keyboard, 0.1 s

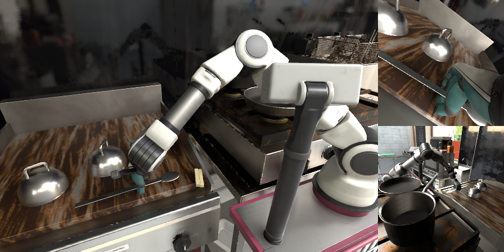R -174 501 513, -3 100 -1, -41 0 91, 15, tips 17 26 106, 17 68 108, 6 44 74, -10 40 66. Camera 497, 0 46 89, 100 1 0

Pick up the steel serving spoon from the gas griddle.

> x7
